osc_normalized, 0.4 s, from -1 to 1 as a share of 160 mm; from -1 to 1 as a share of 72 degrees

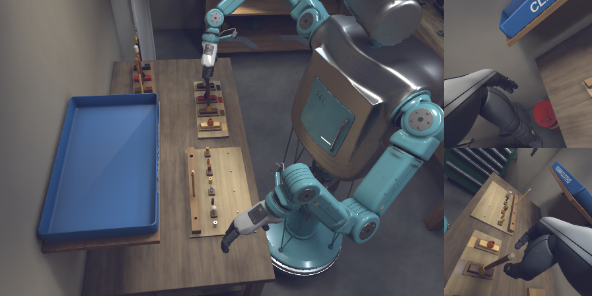R 331 -444 214, 1 0 -100, 63 77 0, 21, tips 15 22 124, 15 72 125, 7 43 73. L 537 247 293, 0 0 -100, -100 0 0, 96, tips 15 12 123, 21 -106 124, 4 -106 125. Base. Camera 782 552 1104, -30 -56 -77, -90 43 4

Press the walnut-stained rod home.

[-0.067, -0.089, 0.074, 0.000, 0.000, 0.000, 0.57, 0.000, 0.000, 0.000, 0.000, 0.000, 0.000, 0.000, 0.000, 0.000, 0.000, 0.000, 0.000, 0.000, 0.000, 0.000, -1.00, 0.000, 0.000, 0.000, 0.000, 0.000, 0.000, 0.000, 0.000, 0.000, 0.000, 0.000, 0.000]
